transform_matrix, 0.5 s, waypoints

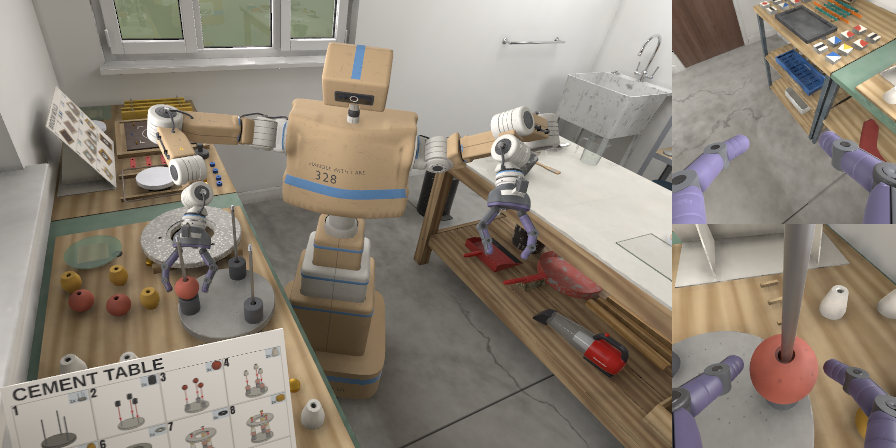R 545 -351 898, 76 11 -64, 14 -99 0, 69, tips 0 -43 146, 0 42 146. L 511 375 1105, 77 -1 -64, -1 -100 0, 60, tips 0 38 146, 0 -38 146. Base. Camera 1224 22 1634, -81 -3 -59, -10 99 8
right matrix: 0.632 0.140 0.762 0.545 0.088 -0.990 0.109 -0.351 0.770 -0.002 -0.638 0.898; gripper: 0.069; thumb: 0.000 -0.043 0.146; index: 0.000 0.042 0.146
left matrix: 0.643 -0.015 0.766 0.511 -0.008 -1.000 -0.013 0.375 0.766 0.002 -0.643 1.105; gripper: 0.060; thumb: 0.000 0.038 0.146; index: 0.000 -0.038 0.146
base: 0.000 0.000 0.000

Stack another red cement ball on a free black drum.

right matrix: 0.642 0.015 0.767 0.516 0.012 -1.000 0.009 -0.371 0.767 0.004 -0.642 0.952; gripper: 0.073; thumb: 0.000 -0.045 0.146; index: 0.000 0.044 0.146
left thumb: 0.000 0.039 0.146; index: 0.000 -0.039 0.146
